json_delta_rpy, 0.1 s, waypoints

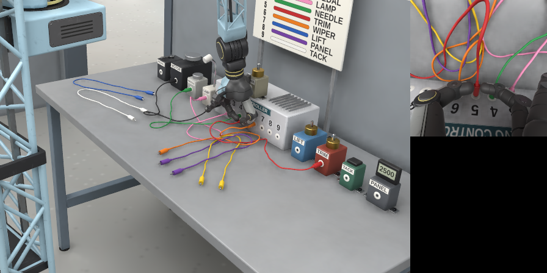R 771 -41 41, 20 -3 -98, 9 100 -1, 11, tips 0 -21 158, 30 126 156, 0 13 160, -30 126 155. Camera -596 -1159 866, 65 61 -45, 70 -72 4

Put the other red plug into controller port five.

{"arm": {"position": {"x": -2.2, "y": -1.0, "z": -0.8}, "rotation": {"roll": -0.2, "pitch": -0.9, "yaw": -0.4}, "grip": 0.10, "thumb": {"thumb_x": 0.0, "thumb_y": -2.7, "thumb_z": 0.3}, "index": {"index_x": 0.0, "index_y": 0.4, "index_z": -0.4}, "middle": {"middle_x": 0.0, "middle_y": 1.6, "middle_z": 0.0}}}
